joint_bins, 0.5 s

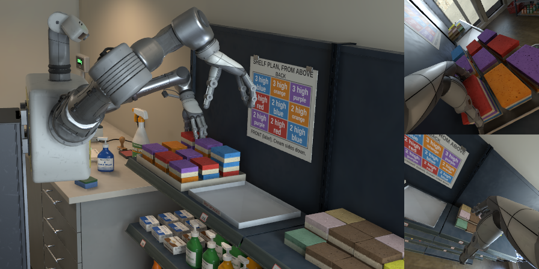R joints 143 102 -106 140 98 -77 64, 465 -312 417, 0 0 -100, 100 0 0, 104, tips 9 -10 133, 25 112 135, 7 113 135, -11 113 131. L joints 38 66 -14 77 101 -94 -69, 621 519 110, 5 4 -100, -20 98 3, 104, tips 9 9 133, 25 -113 135, 7 -112 135, -11 -111 131. Torso joints 920. Base. Camera -84 -1800 733, 30 92 -25, 95 -30 3

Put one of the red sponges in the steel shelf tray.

128 128 128 128 128 128 128 255 128 128 128 128 128 128 128 128 128 128 128 128 129 128 128 128 128 128 128 235 128 121 130 128 129 128 128 129 128 128 130 128 128 128 128 128
